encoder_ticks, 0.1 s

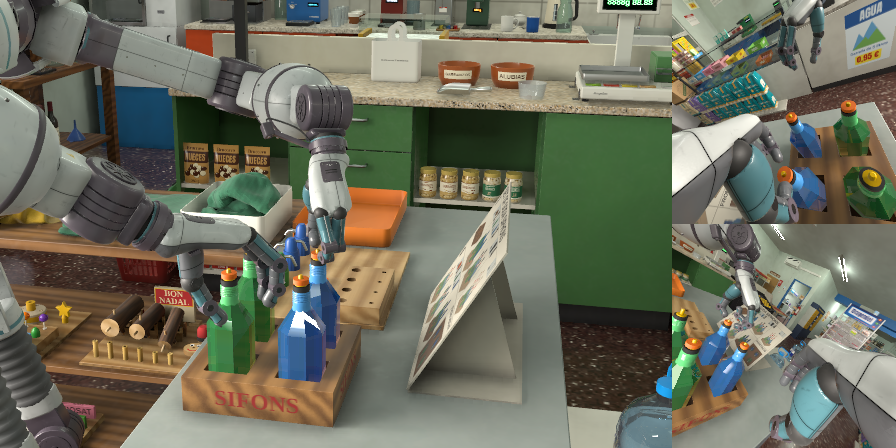R joints 41 105 -64 129 2 -9 83, 481 -446 255, 30 10 -95, 89 32 32, 49, tips 22 23 153, 30 93 154, 6 93 154. L joints 78 19 -78 95 74 -66 -5, 603 -165 220, -7 11 -99, -22 97 12, 19, tips 24 -30 134, 25 -86 136, 9 -54 92. Torso joints 554. Camera 538 -1571 743, 6 95 -32, 100 -6 1
2518,3241,1321,3515,2076,1941,2993,49,22,23,153,30,93,154,6,93,154,2939,2268,1161,3130,2894,1295,1994,19,24,-30,134,25,-86,136,9,-54,92,554

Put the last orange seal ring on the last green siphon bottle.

2518,3242,1321,3516,2076,1940,2993,50,22,23,153,30,93,154,6,93,154,2954,2281,1171,3145,2911,1282,1996,19,24,-29,134,25,-86,136,9,-54,92,554
